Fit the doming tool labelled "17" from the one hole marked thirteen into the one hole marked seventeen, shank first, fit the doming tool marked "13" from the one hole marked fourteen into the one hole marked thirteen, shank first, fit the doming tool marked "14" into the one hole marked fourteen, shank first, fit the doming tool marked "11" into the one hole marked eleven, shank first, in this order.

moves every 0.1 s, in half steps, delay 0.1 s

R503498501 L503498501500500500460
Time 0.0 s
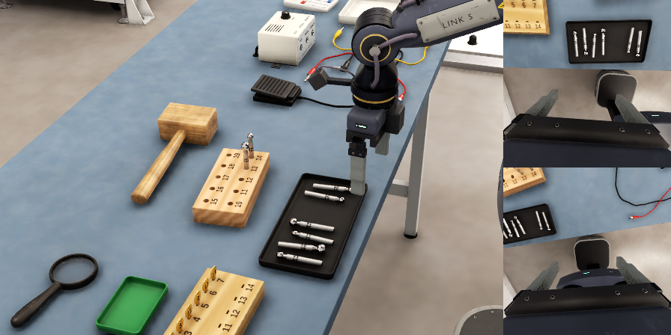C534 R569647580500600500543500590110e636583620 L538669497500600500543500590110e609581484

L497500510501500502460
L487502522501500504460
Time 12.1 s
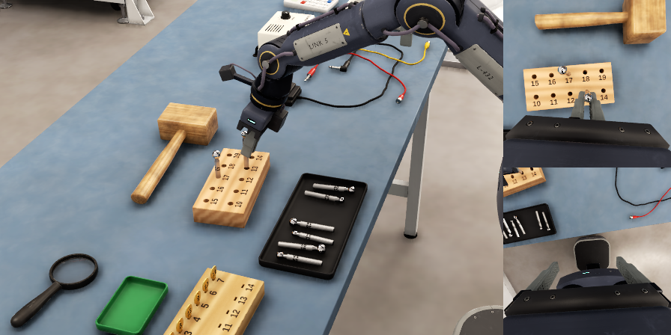C534 R569647580500600500543500590110e636583620 L486698560469594514541500591009e560603513

L503508501
L502508499
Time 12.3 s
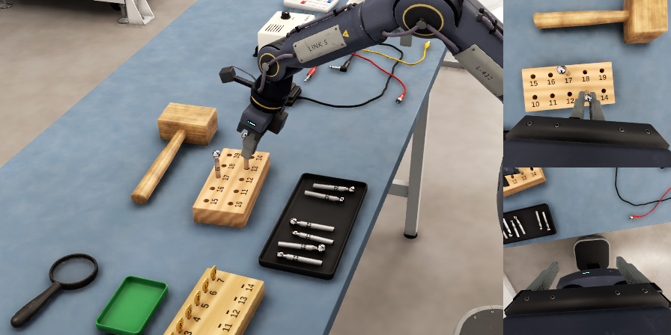C534 R569647580500600500543500590110e636583620 L487699560469594514541500591009e560603513

L502504499
hold
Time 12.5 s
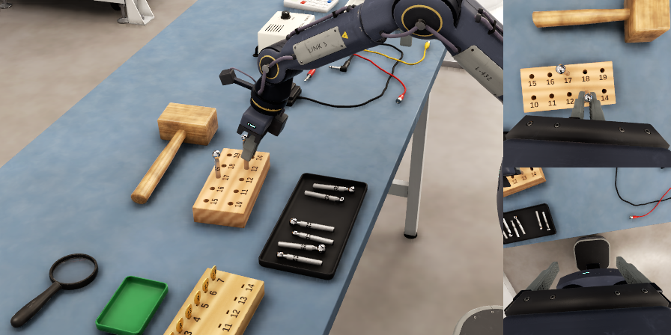C534 R569647580500600500543500590110e636583620 L486700560469594514541500591009e559604513

hold
L502508499
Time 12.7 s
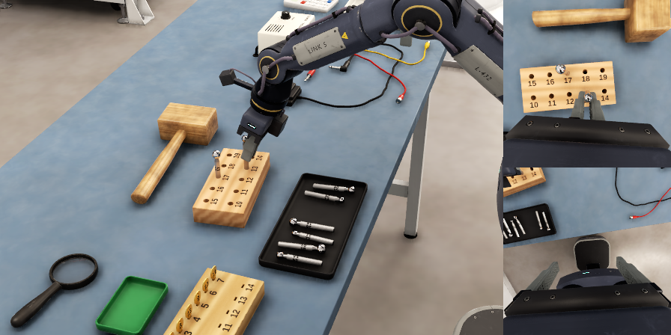C534 R569647580500600500543500590110e636583620 L486700560469594514541500591009e559604513

L503518501
L502522499
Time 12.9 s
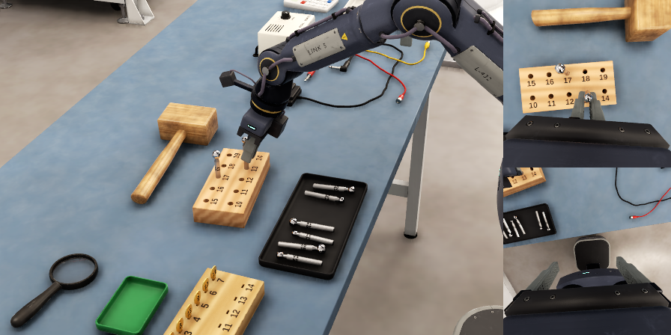C534 R569647580500600500543500590110e636583620 L486702560469594514541500591009e559604513

L504518499500500500513
L502510499
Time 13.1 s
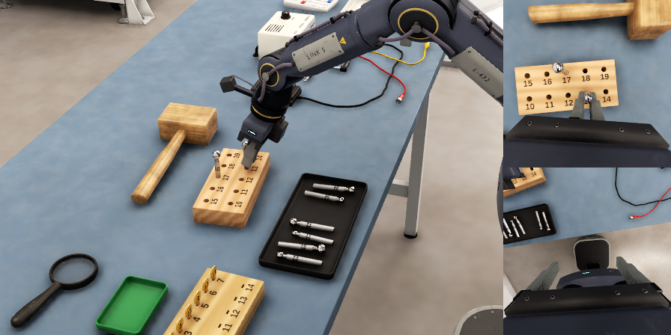C534 R569647580500600500543500590110e636583620 L487705560469594514541500591009e558605514

L503502501
hold
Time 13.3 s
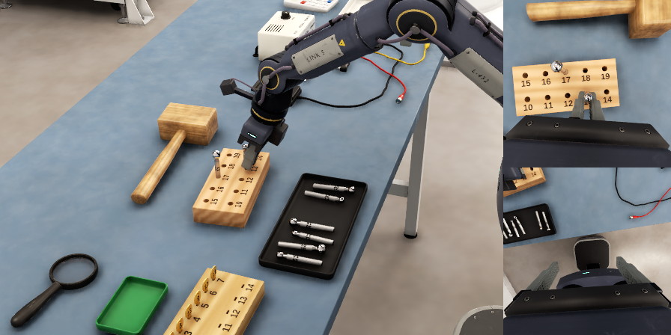C534 R569647580500600500543500590110e636583620 L486705560469594514541500591009e557605514

hold
hold
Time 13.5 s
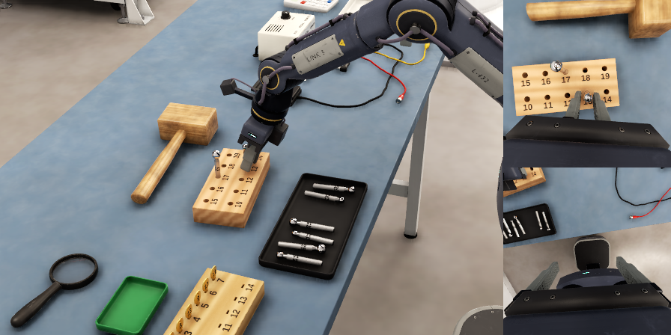C534 R569647580500600500543500590110e636583620 L486706560469594514541500591022e557605514

L502498499
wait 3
L509478497
L516458492499500498500
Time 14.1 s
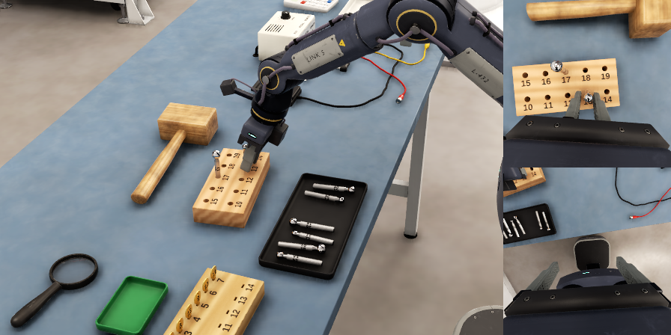C534 R569647580500600500543500590110e636583620 L487705560469594514541500591022e558604514

L523446475495498487500
L530448453491498476500
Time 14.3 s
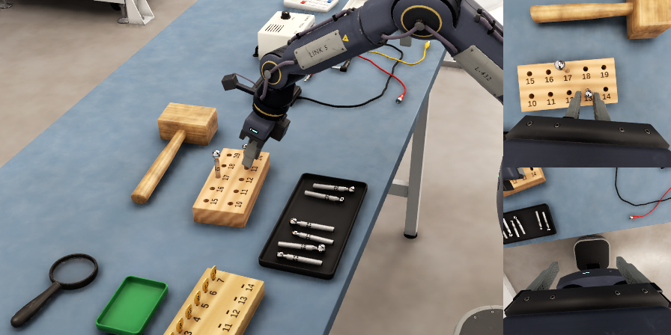C534 R569647580500600500543500590110e636583620 L488701559469594514541500591022e560603513

L529458432489498470500
L529472421488496468500
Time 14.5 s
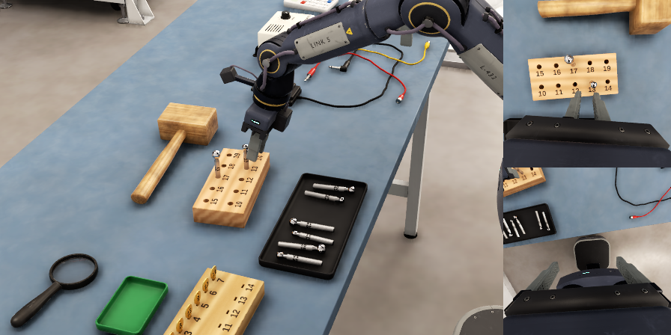C534 R569647580500600500543500590110e636583620 L491695554478597511540499592022e561601510

L527484416487496469500
L528490411487496469500
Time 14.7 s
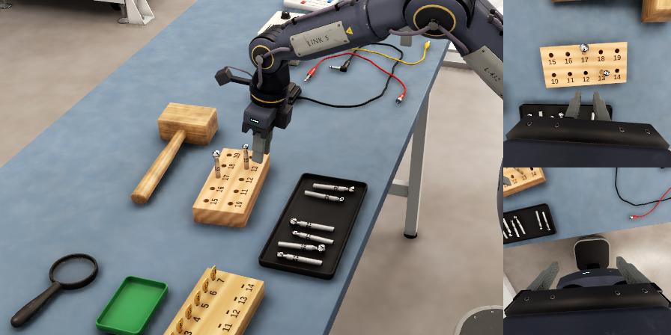C534 R569647580500600500543500590110e636583620 L495692544492600505538498592022e562601505

L528498411486496467500
L526502412486496467500
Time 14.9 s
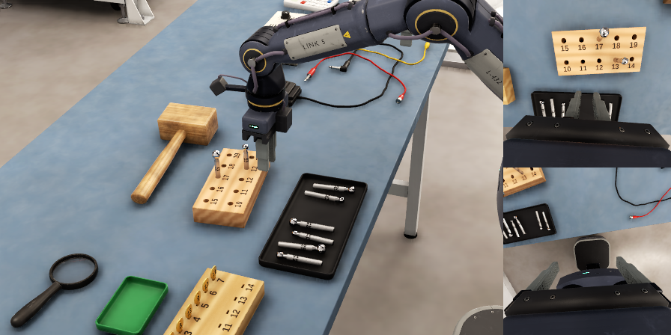C534 R569647580500600500543500590110e636583620 L497691534504600500537498593022e560602503

L525508415487496469500
L524512413487496469500
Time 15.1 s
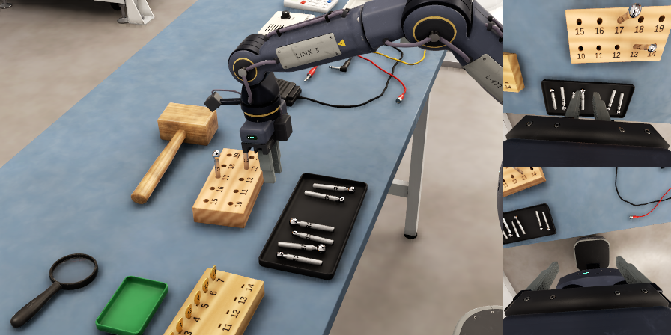C534 R569647580500600500543500590110e636583620 L500692524516599495535498594022e558605502

L526518414488496468500
L525524417488498468500
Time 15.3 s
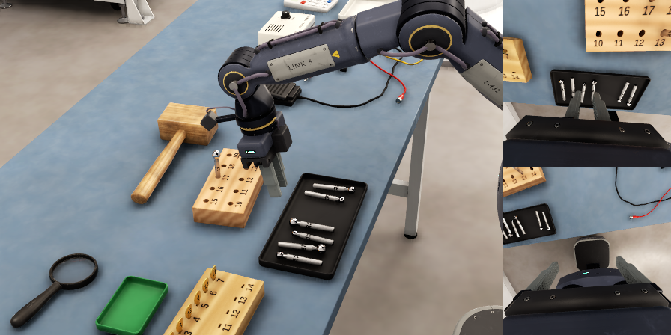C534 R569647580500600500543500590110e636583620 L502694515528596491534499594022e555609500

L525530427487498471500
L524538436488496472500
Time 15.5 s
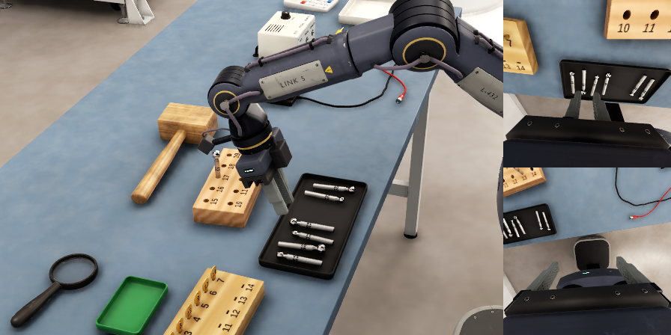C534 R569647580500600500543500590110e636583620 L504696508537592489533498594022e554611499

L519538459491498480500
L515534477493498486500
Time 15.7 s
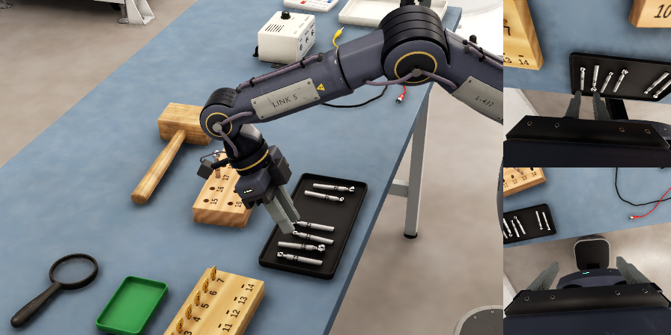C534 R569647580500600500543500590110e636583620 L507700501547587486531499595022e550616499

L510518492
hold
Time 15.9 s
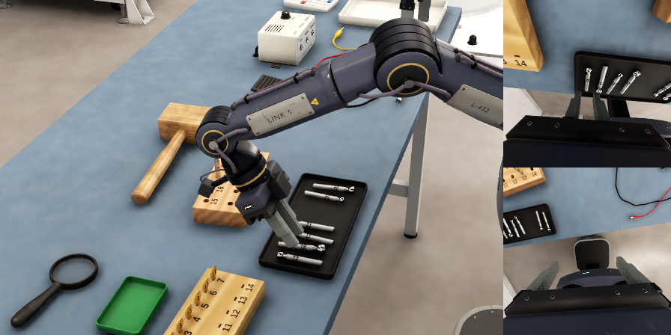C534 R569647580500600500543500590110e636583620 L508704498552584484531500595022e548620499

hold
hold
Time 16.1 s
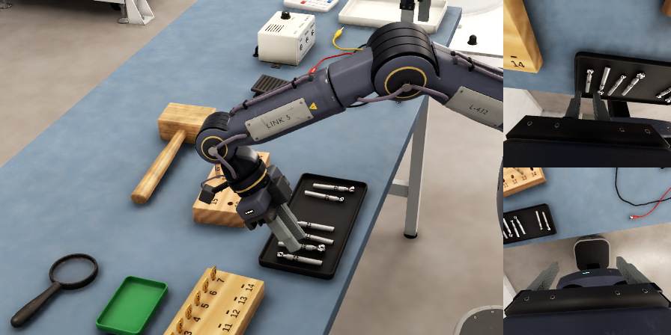C534 R569647580500600500543500590110e636583620 L509705498552584483530500595022e548621499

hold
hold
L501498504
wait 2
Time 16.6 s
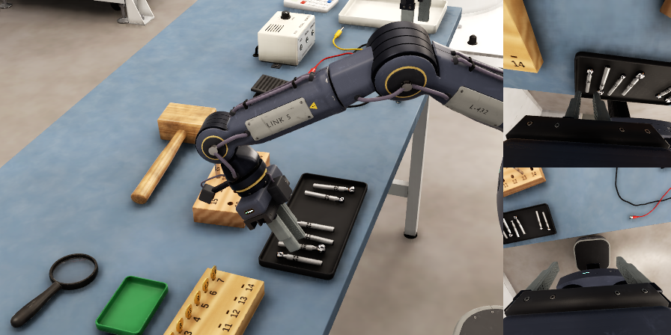C534 R569647580500600500543500590110e636583620 L508705498552584483530500595022e548621499

hold
L506518500499500498500e494514494
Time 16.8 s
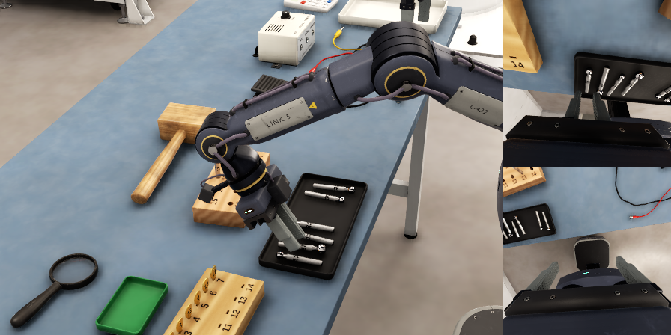C534 R569647580500600500543500590110e636583620 L508705498552584483531500595022e548621499

L510538498
L511540496
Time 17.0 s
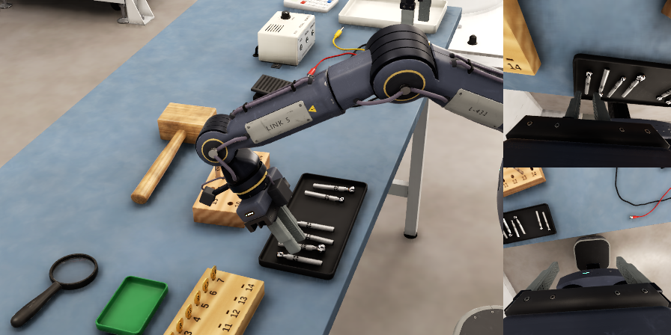C534 R569647580500600500543500590110e636583620 L509709498553583483530500595022e547623498

L510530498501500502478
L506516500
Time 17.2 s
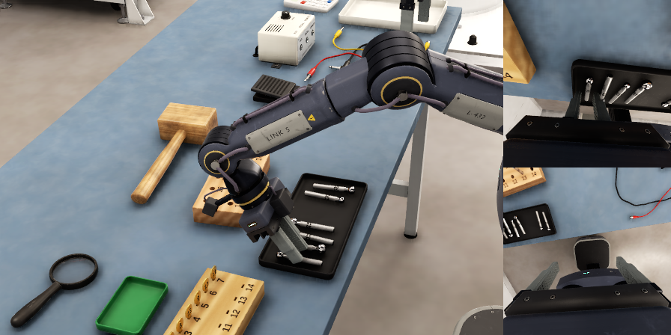C534 R569647580500600500543500590110e636583620 L510713497553583483530500595022e546624498

L504506501
hold
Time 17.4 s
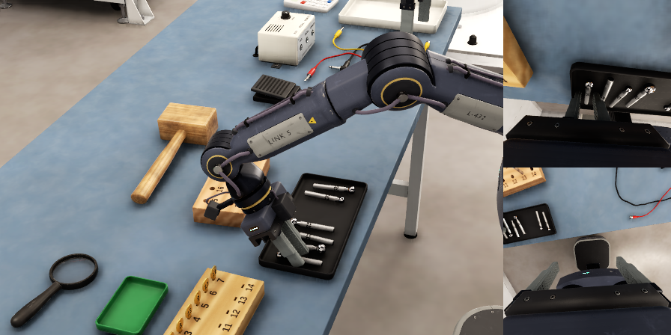C534 R569647580500600500543500590110e636583620 L510714497552584483530500595013e546624498

hold
hold
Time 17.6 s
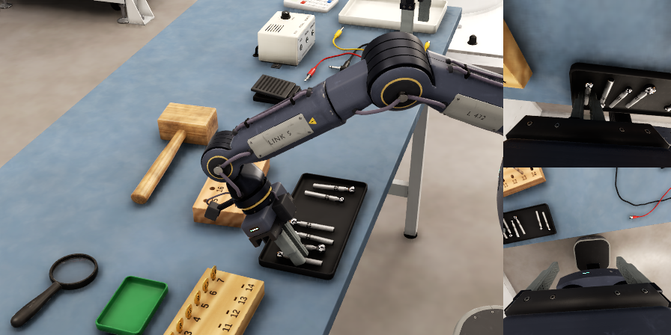C534 R569647580500600500543500590110e636583620 L510714497552584483530500595009e546624498

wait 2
Le498502511
Le497500527
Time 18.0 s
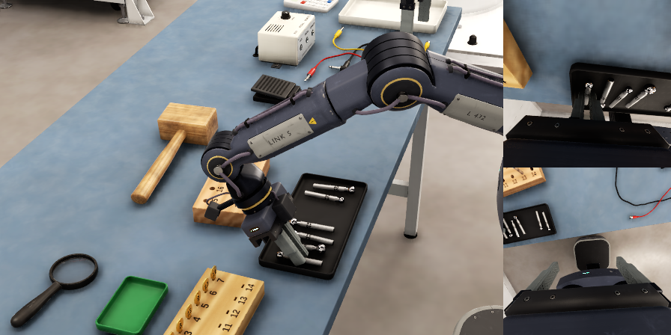C534 R569647580500600500543500590110e636583620 L510714497552584483530500595009e546624498

Le496498537
Le497496546
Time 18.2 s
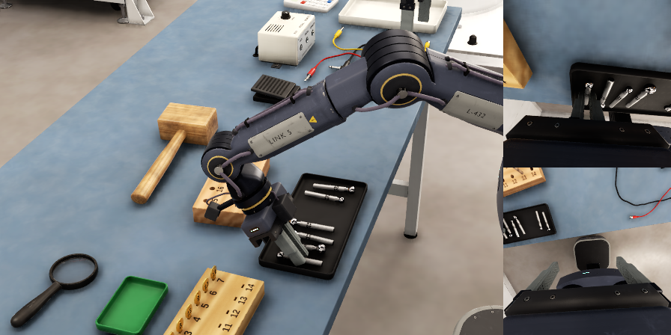C534 R569647580500600500543500590110e636583620 L510714497553583484530500595009e546623502

Le497500544
Le498502541
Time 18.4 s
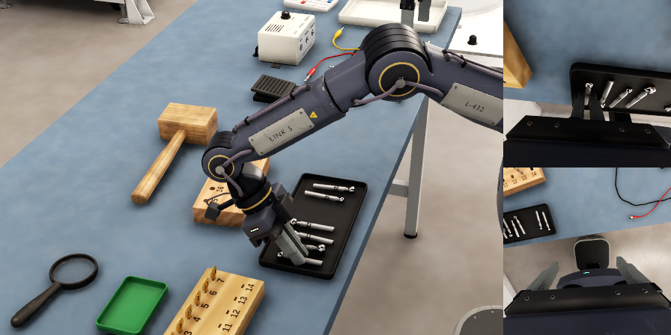C534 R569647580500600500543500590110e636583620 L510714497552584484530500595009e546623507

Le498504541
Le497508544
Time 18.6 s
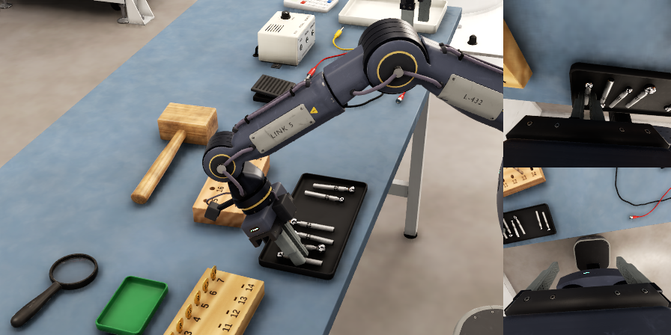C534 R569647580500600500543500590110e636583620 L510714497552584484530500595009e546623512

Le497510544
L503496501e499510539
